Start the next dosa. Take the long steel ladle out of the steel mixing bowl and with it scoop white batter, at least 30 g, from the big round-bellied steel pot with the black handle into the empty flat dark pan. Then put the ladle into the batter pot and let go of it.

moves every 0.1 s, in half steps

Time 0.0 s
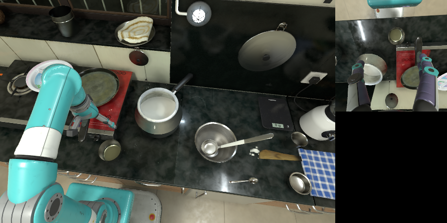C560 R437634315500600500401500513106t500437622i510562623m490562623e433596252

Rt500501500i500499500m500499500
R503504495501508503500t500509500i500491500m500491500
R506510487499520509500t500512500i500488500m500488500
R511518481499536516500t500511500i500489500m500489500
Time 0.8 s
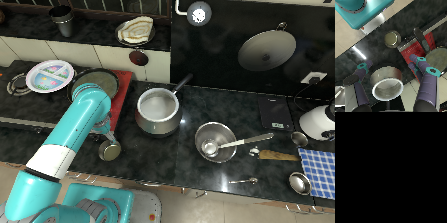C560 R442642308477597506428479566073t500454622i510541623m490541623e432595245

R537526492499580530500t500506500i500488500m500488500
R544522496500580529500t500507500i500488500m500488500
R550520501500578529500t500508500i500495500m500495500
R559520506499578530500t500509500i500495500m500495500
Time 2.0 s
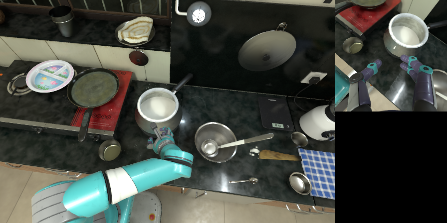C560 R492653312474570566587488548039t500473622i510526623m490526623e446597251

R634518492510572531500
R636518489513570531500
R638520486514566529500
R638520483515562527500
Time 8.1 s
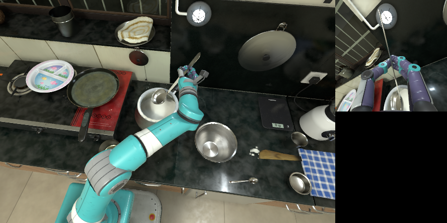C560 R517621368505513599583554488000t500496621i510504622m490507623e463607270

R475536497498498489500
R469550496497498486500
R466562496496498485500
R469572496497498486500t500527480i500480488m500473482
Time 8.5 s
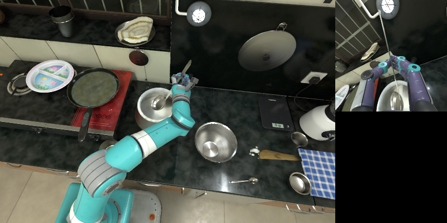C560 R511631367505514599588546489000t500496621i510504622m490507623e460605269

R471578497499498487500
R475580497500500490500
R479580498498500492500
R484580499498498492500
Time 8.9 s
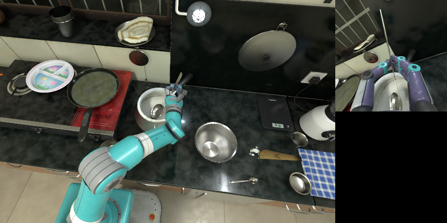C560 R506648366506514599592539489000t500495621i510504622m490506623e461606271

R490574500499496494500
R499566502498498496500
R507544500498498503500
R510524500498500513500
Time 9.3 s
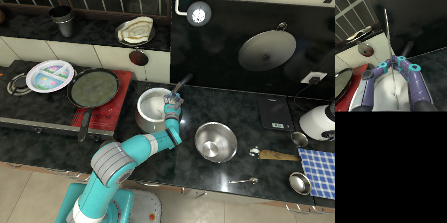C560 R505661366505515599593536490000t500495621i510504622m490506622e465611276

R512508501499500516500
R512502501499500516500
R512496501500502517500
R510492500500502517500
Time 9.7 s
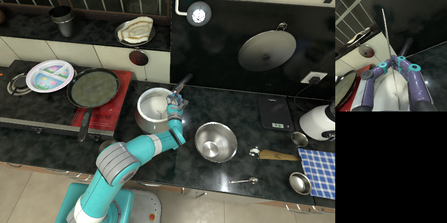C560 R508662367503516599588547489000t500495621i510504622m490506622e467612276

R507490500499502516500
R507490500500502514500
R507488500501502516500
R506488499501502516500
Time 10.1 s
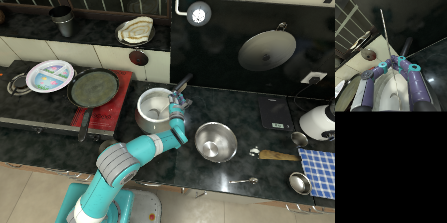C560 R509660367503516599582556488000t500495621i510504622m490506622e468612276

R504486501501502516500
R504484501500502514500
R506482502500502514500
R507480500499502512500
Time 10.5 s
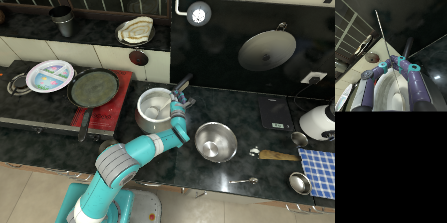C560 R510657367503516599575565487000t500495621i510504622m490507623e467611275

R507478500500500510500i500481489m500472481
R510474500499500509500
R514470500500500507500
R516468501500500507500
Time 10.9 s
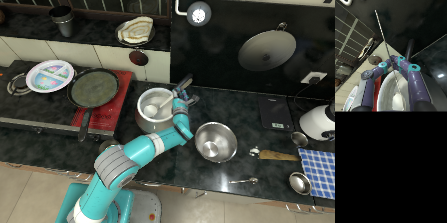C560 R512652367502517599571569487000t500495621i510504622m490507623e467611274

R519470501499502509500
R522474500500502510500
R526480501500500514500
R532488503499500519500
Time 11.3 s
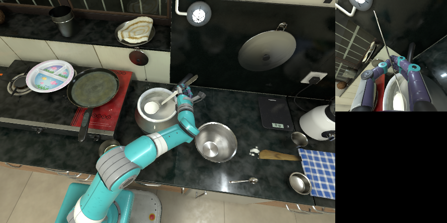C560 R517646367501517599566574486000t500495621i510504622m490507623e469611273

R539496503499500523500
R539498503499500526500
R542496502498502528500
R542488502499502526500
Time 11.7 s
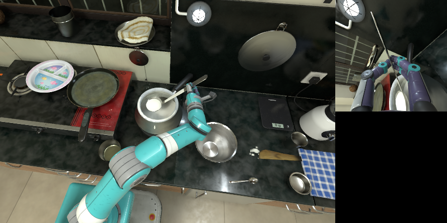C560 R525645368498519598552584485000t500495621i510503622m490508623e475617275

R537478503499500523500
R530470501500500522500
R523470501500502514500t500526481i500482490m500470480
R514476500500502510500
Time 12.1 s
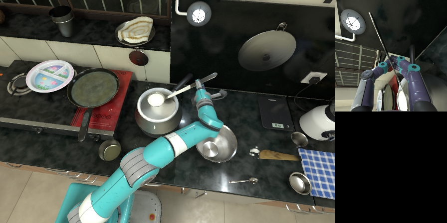C560 R532640368496519598540590484000t500495621i510503622m490508623e480622276

R507486500
R503494499
hold
hold
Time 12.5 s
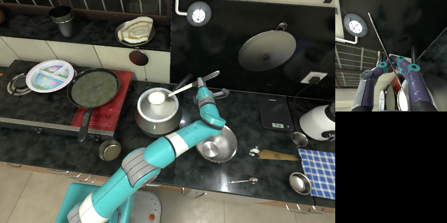C560 R533638368496519598538591484000t500495621i510503622m490508623e480622276

hold
hold
hold
hold
